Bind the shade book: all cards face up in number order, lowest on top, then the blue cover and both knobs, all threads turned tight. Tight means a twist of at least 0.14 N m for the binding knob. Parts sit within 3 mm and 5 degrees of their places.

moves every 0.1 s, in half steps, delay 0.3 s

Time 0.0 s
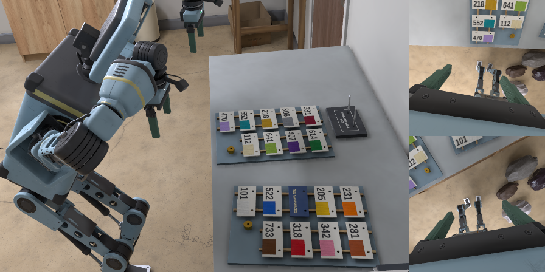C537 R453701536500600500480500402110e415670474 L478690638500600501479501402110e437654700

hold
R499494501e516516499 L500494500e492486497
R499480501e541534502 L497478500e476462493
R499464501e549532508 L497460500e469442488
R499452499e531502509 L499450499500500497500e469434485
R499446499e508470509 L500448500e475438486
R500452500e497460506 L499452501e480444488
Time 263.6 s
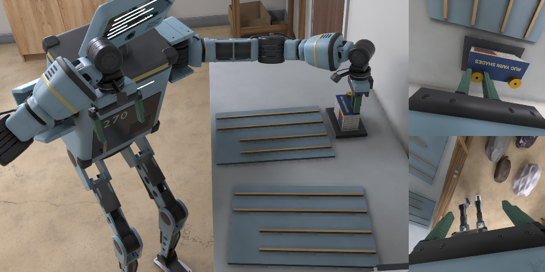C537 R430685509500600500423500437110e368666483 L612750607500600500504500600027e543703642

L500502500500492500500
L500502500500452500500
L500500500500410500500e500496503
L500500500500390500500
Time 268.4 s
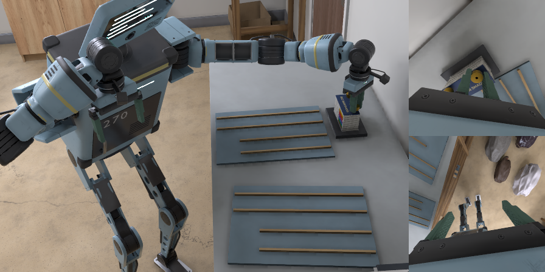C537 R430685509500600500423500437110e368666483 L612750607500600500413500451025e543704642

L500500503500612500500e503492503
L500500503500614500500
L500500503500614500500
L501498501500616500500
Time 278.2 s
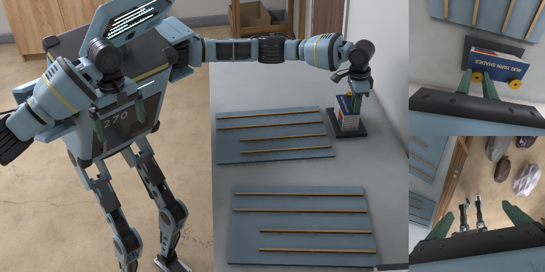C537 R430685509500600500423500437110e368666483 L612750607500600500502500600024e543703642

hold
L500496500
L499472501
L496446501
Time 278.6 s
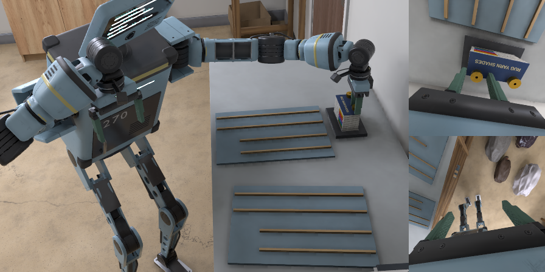C537 R430685509500600500423500437110e368666483 L612750607500600500503500600050e543703642

L482432504e501472524
L463432508
L440448513
L423468516
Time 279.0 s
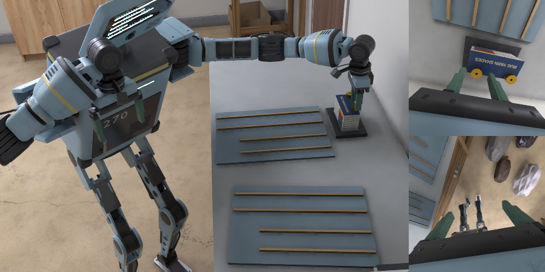C537 R430685509500600500423500437110e368666483 L610740608500600500503500600050e543699644

L412480519
L405482520
L405482520
L408482520
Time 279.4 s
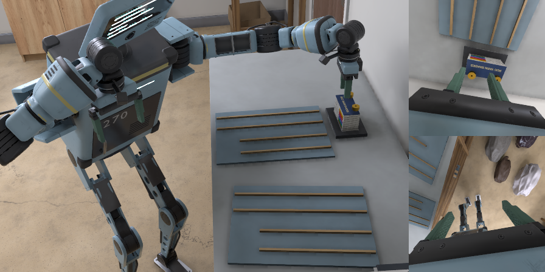C537 R430685509500600500423500437110e368666483 L595732611501600500503500600050e541699662

L423486516
L443490511
L463494505
L479498504
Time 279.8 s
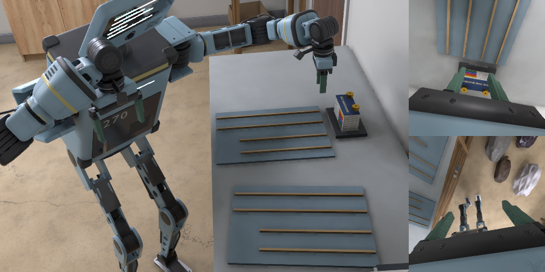C537 R430685509500600500423500437110e368666483 L575728615501600500503500600050e535697676

L490500501
hold
hold
hold
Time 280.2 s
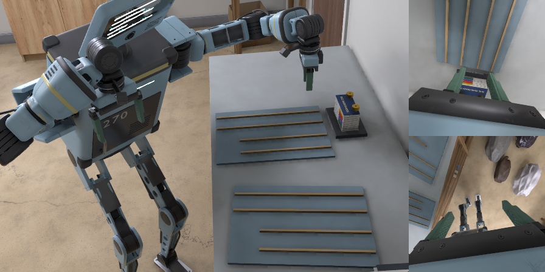C537 R430685509500600500423500437110e368666483 L570727616500600500503500600050e533696680

hold
hold
hold
hold
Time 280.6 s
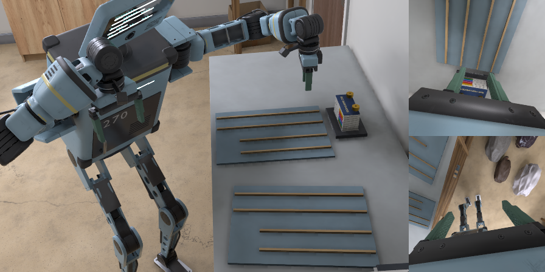C537 R430685509500600500423500437110e368666483 L570727616500600500503500600050e533696680

hold
hold
hold
hold
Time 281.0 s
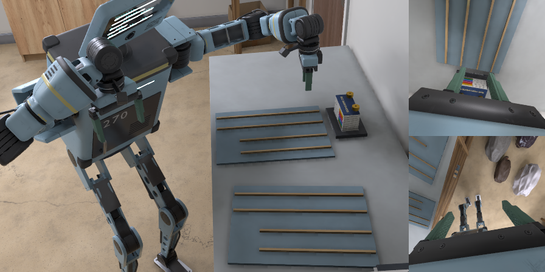C537 R430685509500600500423500437110e368666483 L570727616500600500503500600050e533696680

done
